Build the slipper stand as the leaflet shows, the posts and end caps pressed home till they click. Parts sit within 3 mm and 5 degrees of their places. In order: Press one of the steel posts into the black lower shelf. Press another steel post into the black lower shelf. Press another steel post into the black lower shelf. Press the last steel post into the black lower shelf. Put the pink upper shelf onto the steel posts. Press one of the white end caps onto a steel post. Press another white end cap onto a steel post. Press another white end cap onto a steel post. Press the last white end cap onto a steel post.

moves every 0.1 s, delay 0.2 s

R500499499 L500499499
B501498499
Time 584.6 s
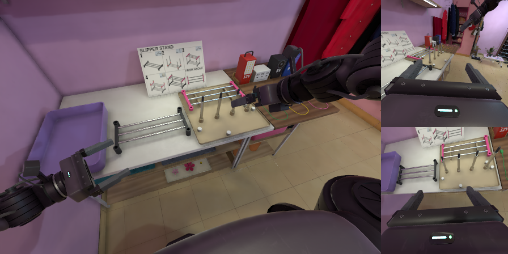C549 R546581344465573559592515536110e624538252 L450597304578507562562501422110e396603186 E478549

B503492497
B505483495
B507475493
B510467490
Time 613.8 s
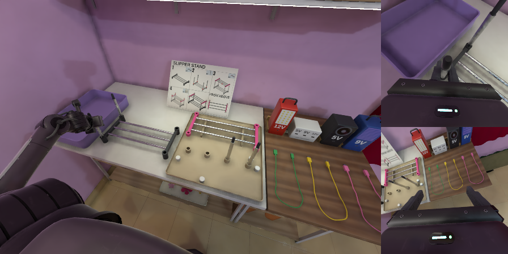C545 R618583271520573565589515456110e602540152 L380639388476570567594500534015e389595265 E526545

hold
L499509498
L499502498498500499529
L499501498
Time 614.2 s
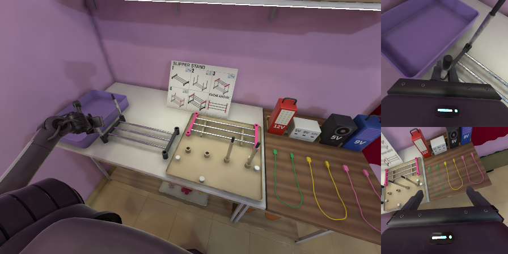C545 R618583271520573565589515456110e602540153 L380639389476570568594500534015e389595265 E526545

hold
hold
hold
L500498500
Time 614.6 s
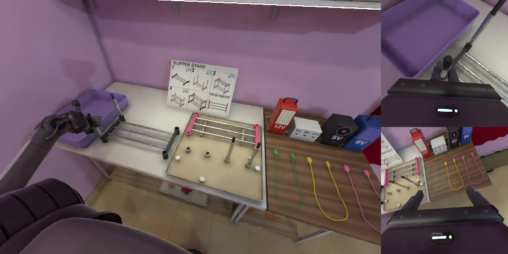C545 R618583271520573565589515456110e602540152 L380639387476571567594500534022e389595264 E526545

hold
hold
hold
L503491491
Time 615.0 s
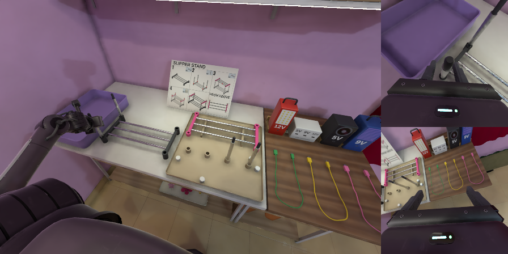C545 R618582271520573565589515456110e602540151 L380639387476571566594500534044e389595264 E526545

L506482483
L511473474
L516468468499501500512
L525474472499504500500
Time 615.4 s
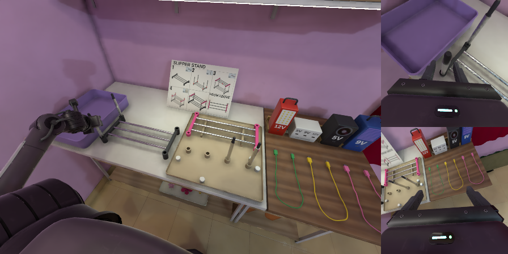C545 R618582271520573565589515456110e602540151 L382634382476571566594500534044e389595261 E526545

L534484480500508500500
L545494487500512500500
L554500490500514500500e504506496
L557501491500515500500
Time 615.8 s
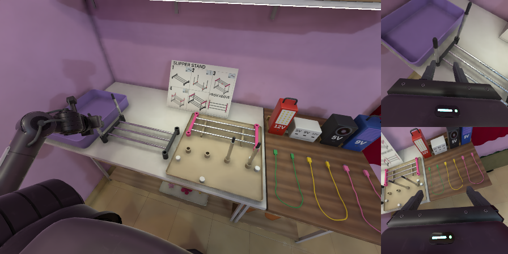C545 R618583271520573565589515456110e602540152 L395624372482571568597500526049e390597254 E526545

L558501490500516500500
L557502490500516499500
L557502490500515499500
L557502490500515500500
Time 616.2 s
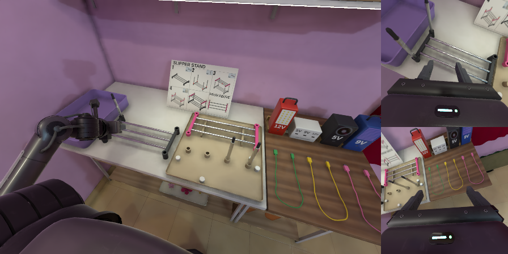C545 R618582271520573565589515456110e602540152 L420625368498571570600500502056e391599253 E526545

L557502490500516500500
L557501490500516499500
L556501489500515499500e501500521
L556501489500515500500e503500525
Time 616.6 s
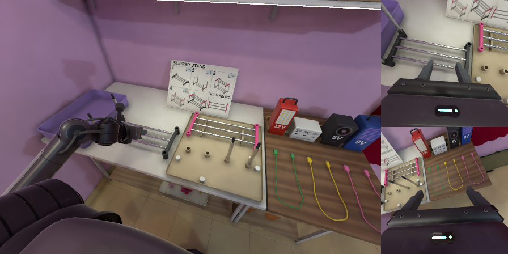C545 R618582271520573565589515456110e602540152 L446626364515571569598500479056e391598257 E526545

L556501489500516500500
L556501490500516499500
L556502489500516499500
L556502489500515500500e517508533
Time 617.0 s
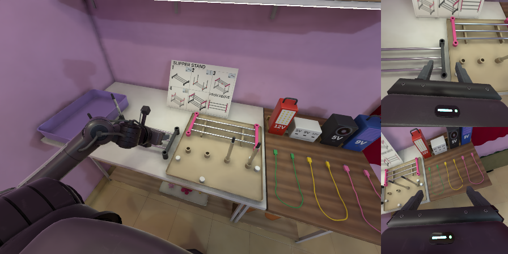C545 R618582271520573565589515456110e602540151 L471627359530571563590500457056e392598268 E526545

L556501489500515500500e525515531
L556501489500516499500e530517527
L556501488500516499500e533518524
L556501488500515499500e538518522
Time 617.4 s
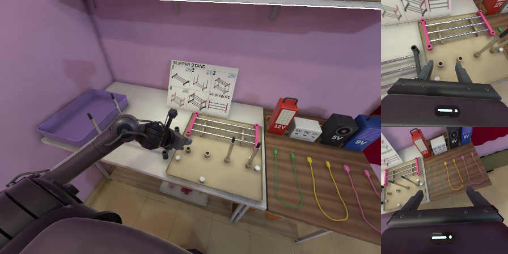C545 R618582271520573565589515456110e602540151 L497628354544571555578500437056e399600283 E526545

L556501489500515499500e540517521
L554501489500515500500e540514520
L549501489500514500500e538510517
L539500491500511499500e530506512
